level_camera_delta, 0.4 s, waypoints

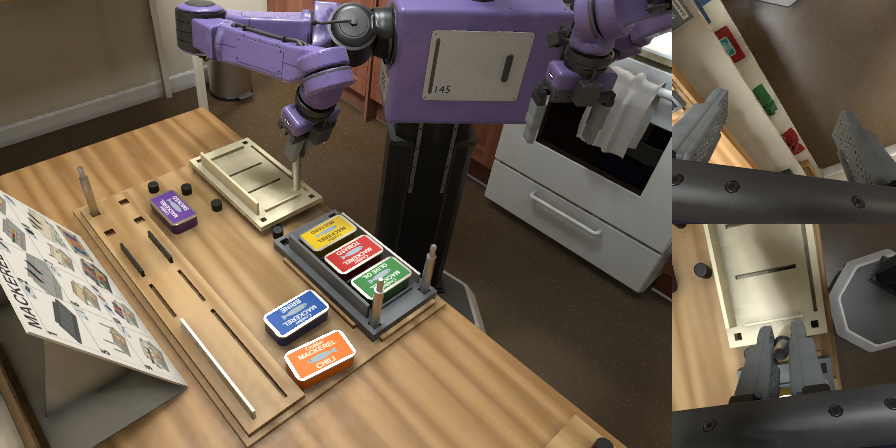R -50 594 865, -24 93 29, 76 0 65, 15. L 403 499 805, 0 100 0, 100 0 4, 94. Base. Camera 757, 3 67 74, 100 -4 0

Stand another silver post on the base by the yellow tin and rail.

R514502495500500499485 L500500500 B500500500
